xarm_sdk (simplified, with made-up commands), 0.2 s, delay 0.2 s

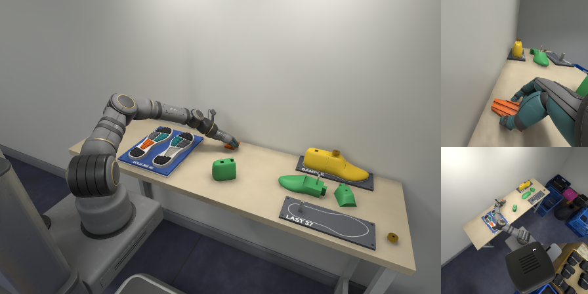R 641 -144 13, 59 -18 -79, -29 -96 0, 21, tips 13 14 105, 13 60 106, 5 36 63. Base. Camera -259 -496 662, 75 34 -57, 42 -91 1
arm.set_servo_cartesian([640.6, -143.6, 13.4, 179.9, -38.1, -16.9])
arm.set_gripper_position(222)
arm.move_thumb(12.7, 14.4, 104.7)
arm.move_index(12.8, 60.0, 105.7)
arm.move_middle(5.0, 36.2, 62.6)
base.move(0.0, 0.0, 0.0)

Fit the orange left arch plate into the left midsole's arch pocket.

arm.set_servo_cartesian([638.5, -141.7, 31.0, 179.9, -38.1, -15.1])
arm.set_gripper_position(49)
arm.move_thumb(13.7, 25.5, 102.7)
arm.move_index(14.0, 49.0, 102.8)
arm.move_middle(5.0, 36.3, 58.8)
base.move(0.0, 0.1, 0.0)
